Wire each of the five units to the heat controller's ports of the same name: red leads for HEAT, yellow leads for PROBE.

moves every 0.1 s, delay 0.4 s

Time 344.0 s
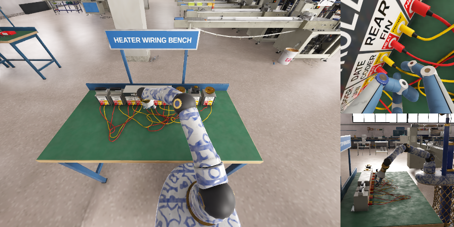C548 R457666411500589546499546411025t500528601i515508646m485508646e514583331 E500549

R500463461
R500469468499500500500e510475480
R499476474
R500483483
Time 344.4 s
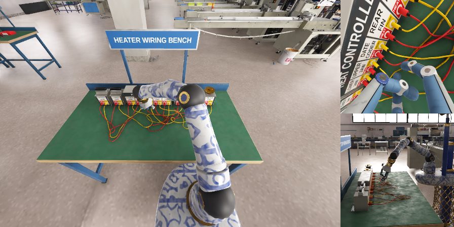C548 R457650394500588547498547412026t500529602i515508646m485508646e518565321 E500549

R500489489
R500494494
R500498498
hold
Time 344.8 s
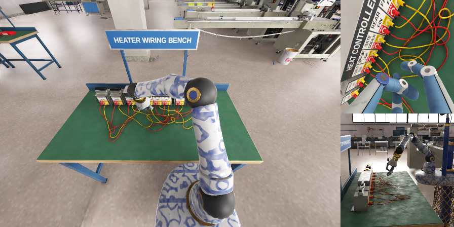C548 R457640383500589546499546411026t500528602i515508646m485508646e521557313 E500549

hold
Rt500487522i499500500m501500500
Rt500459540i504502500m496503500
Rt500449539i508505500m491505500
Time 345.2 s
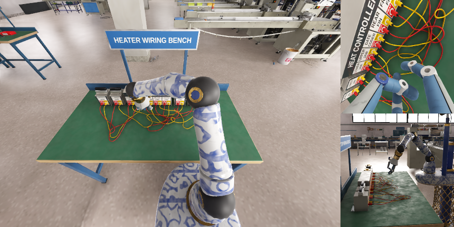C548 R457639382500589546499546411026t500528602i515508646m485508646e521556312 E500549

Rt500454524i513508501m487508501
Rt500467508i516509500m484509500
Rt500476502i517510500m484510500
Rt500481501i517510500m483510500
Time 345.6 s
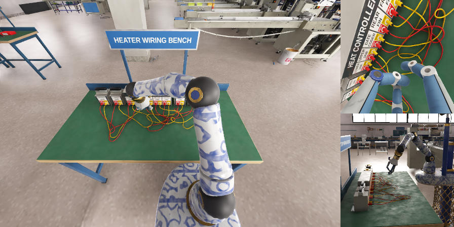C548 R457639382500589546499546411013t500496638i518510646m482510646e521556312 E500549

Rt500479500i517510500m483510500
Rt500480500i517510500m483510500
Rt500479500i517510500m483509500
Rt500484500i517510500m483509500
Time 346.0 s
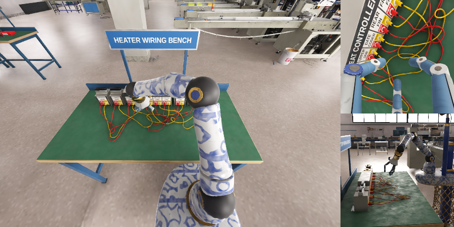C548 R457639382500589546499546411066t500460646i536521647m464521647e521556312 E500549

Rt500482500i513508500m484509500
Rt500483500i515509499m488507500
Rt500489500m492505500
Rm494504499
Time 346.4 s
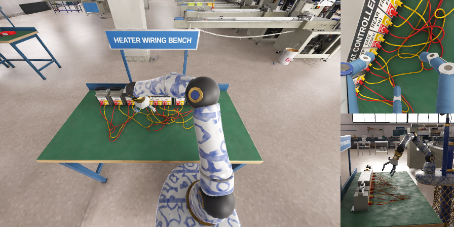C548 R457639382500589546499546411113t500435647i556532647m444532647e521556312 E500549

Rt500498500i502501500
Rt500497500m498501500
Rt500499500
hold
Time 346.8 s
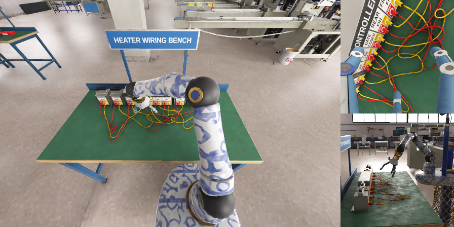C548 R457639382500589546499546411142t500420647i571541646m431540647e521556312 E500549

Rt500501500
hold
hold
hold
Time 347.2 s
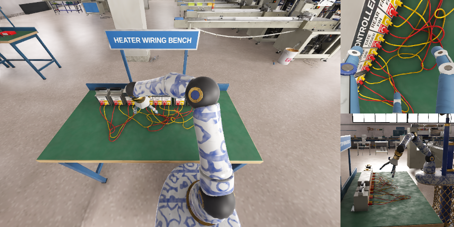C548 R457639382500589546499546411142t500418647i571541646m429541647e521556312 E500549

hold
hold
hold
hold
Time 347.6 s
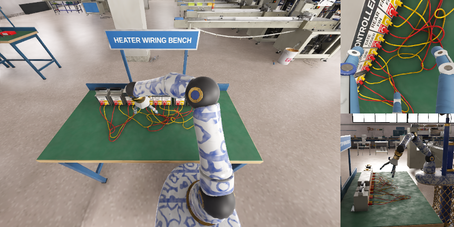C548 R457639382500589546499546411142t500418647i571541647m429541647e521556312 E500549

done
